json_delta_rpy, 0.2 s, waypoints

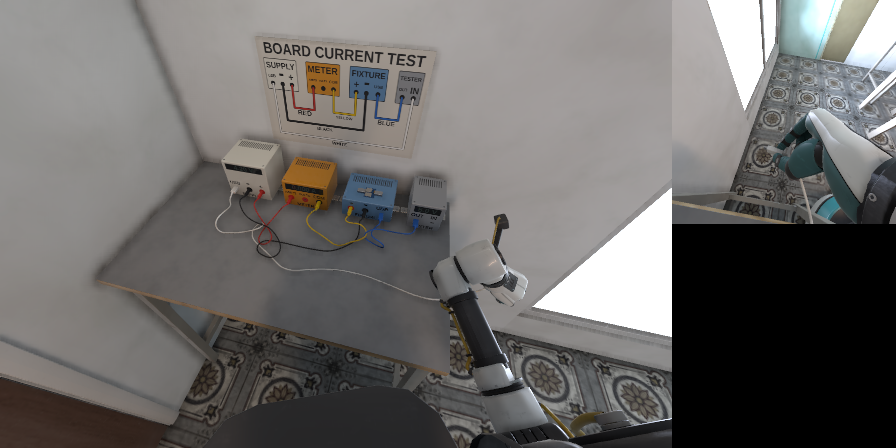R 377 -459 47, 46 -15 -88, -53 -84 -13, 0, tips 16 35 124, 16 55 125, 6 44 66, -10 42 58, -22 41 53. Base. Head -8 49. Camera 68 -15 685, 65 -9 -75, -14 -99 0

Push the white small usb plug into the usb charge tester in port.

{"arm": {"position": {"x": 25.2, "y": 18.3, "z": 2.4}, "rotation": {"roll": 14.1, "pitch": -2.5, "yaw": -0.8}, "thumb": {"thumb_x": 0.0, "thumb_y": 8.5, "thumb_z": -2.0}, "index": {"index_x": 1.0, "index_y": -8.5, "index_z": -3.0}, "middle": {"middle_x": 0.0, "middle_y": 1.0, "middle_z": -2.0}, "ring": {"ring_x": 0.0, "ring_y": 0.5, "ring_z": -0.1}, "little": {"little_x": 0.3, "little_y": 0.0, "little_z": 0.0}}, "head": {"pan": -0.6, "tilt": 0.0}}
